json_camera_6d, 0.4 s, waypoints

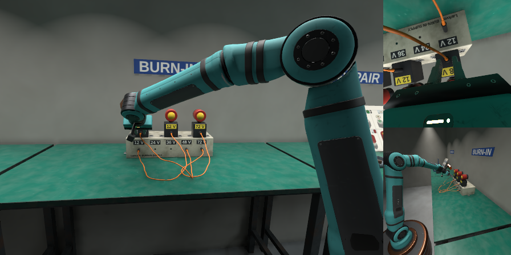R -232 18 910, -14 41 90, -99 -1 -15, 25. Camera 1132, 3 -98 -19
{"arm": {"position": [-0.232, 0.018, 0.910], "rotation": [0.053, 0.914, -0.402, -0.989, -0.008, -0.149], "gripper": 0.025}}

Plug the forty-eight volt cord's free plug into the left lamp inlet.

{"arm": {"position": [-0.199, -0.024, 0.812], "rotation": [0.067, 0.884, -0.462, -0.989, -0.001, -0.147], "gripper": 0.025}}
